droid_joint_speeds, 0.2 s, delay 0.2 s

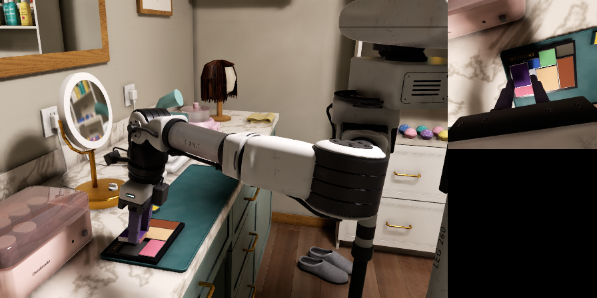R joints -66 98 86 116 85 82 150, 709 45 53, 16 -6 -98, -35 -94 0, 35. Torso joints 530. Camera 612 737 444, -10 -95 -30, -99 10 1

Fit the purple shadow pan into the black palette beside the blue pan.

[0.00, -0.01, 0.01, 0.01, 0.01, -0.01, 0.00, 0.71, 0.000]
